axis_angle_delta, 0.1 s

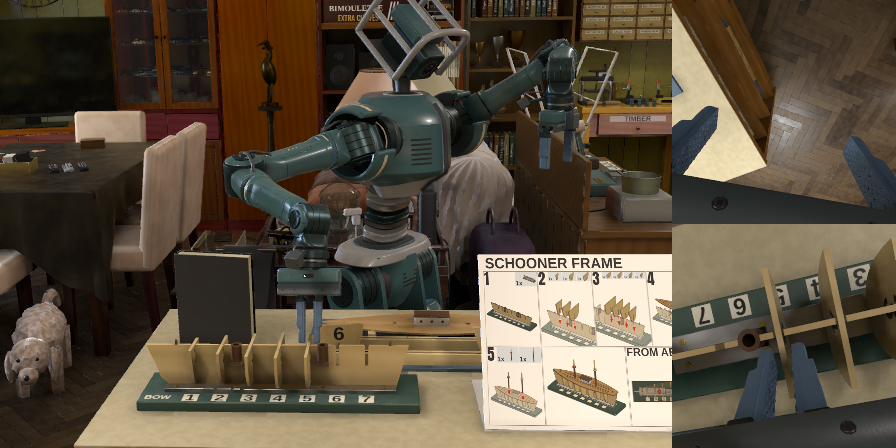R 329 -699 107, 21 -28 -94, -80 -60 -1, 15. L 405 100 318, 0 0 -100, 0 100 0, 110. Base. Camera 1262 -1717 667, -63 74 -25, 76 65 -2

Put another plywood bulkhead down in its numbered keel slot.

right position: -0.1 0.2 3.0; rotation: 0.00 0.00 -1.00 1.0; gripper: 1.8
left position: 0.0 0.0 0.0
base: 0.0 0.0 0.0
